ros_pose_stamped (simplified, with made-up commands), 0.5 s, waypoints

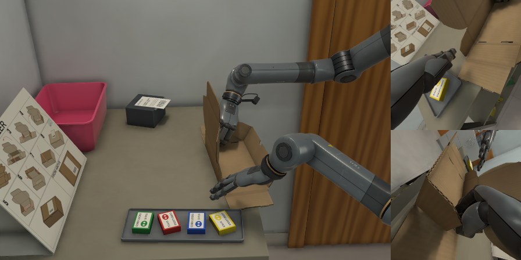R 636 -91 800, 39 19 -90, -28 96 8, 0, tips 16 37 122, 24 50 123, 6 51 122, -13 57 119. L 465 229 829, -4 0 -100, -99 14 4, 28, tips 58 -103 74, 33 -143 96, 6 -152 102, -22 -141 101. Base. Camera 314 1142 1577, 27 -82 -50, -95 -30 -3
right_pose: {position: {x: 0.6357, y: -0.0910, z: 0.8004}, orientation: {x: -0.130, y: 0.966, z: 0.071, w: 0.210}}
right_gripper: {position: 0.0000}
right_thumb: {thumb_x: 0.0160, thumb_y: 0.0374, thumb_z: 0.1220}
right_index: {index_x: 0.0238, index_y: 0.0503, index_z: 0.1228}
right_middle: {middle_x: 0.0056, middle_y: 0.0508, middle_z: 0.1223}
right_ring: {ring_x: -0.0135, ring_y: 0.0566, ring_z: 0.1188}
left_pose: {position: {x: 0.4650, y: 0.2287, z: 0.8292}, orientation: {x: 0.657, y: -0.754, z: -0.012, w: 0.015}}
left_gripper: {position: 0.0280}
left_thumb: {thumb_x: 0.0579, thumb_y: -0.1031, thumb_z: 0.0739}
left_index: {index_x: 0.0333, index_y: -0.1428, index_z: 0.0965}
left_middle: {middle_x: 0.0056, middle_y: -0.1524, middle_z: 0.1018}
left_ring: {ring_x: -0.0215, ring_y: -0.1413, ring_z: 0.1008}
base: {forward: 0.0000, left: 0.0000, turn_left: 0.000}

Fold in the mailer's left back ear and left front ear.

right_pose: {position: {x: 0.6367, y: -0.0911, z: 0.7851}, orientation: {x: -0.132, y: 0.967, z: 0.068, w: 0.207}}
right_thumb: {thumb_x: 0.0221, thumb_y: 0.0729, thumb_z: 0.1022}
right_index: {index_x: 0.0228, index_y: 0.0318, index_z: 0.1134}
right_middle: {middle_x: 0.0056, middle_y: 0.0435, middle_z: 0.1182}
right_ring: {ring_x: -0.0137, ring_y: 0.0564, ring_z: 0.1187}
left_pose: {position: {x: 0.5074, y: 0.2090, z: 0.8188}, orientation: {x: 0.771, y: -0.636, z: -0.009, w: 0.012}}
left_gripper: {position: 0.0279}
left_thumb: {thumb_x: 0.0580, thumb_y: -0.1030, thumb_z: 0.0739}
left_index: {index_x: 0.0335, index_y: -0.1428, index_z: 0.0965}
left_middle: {middle_x: 0.0056, middle_y: -0.1521, middle_z: 0.1022}
left_ring: {ring_x: -0.0215, ring_y: -0.1444, ring_z: 0.0969}
base: {forward: 0.0001, left: 0.0000, turn_left: 0.000}
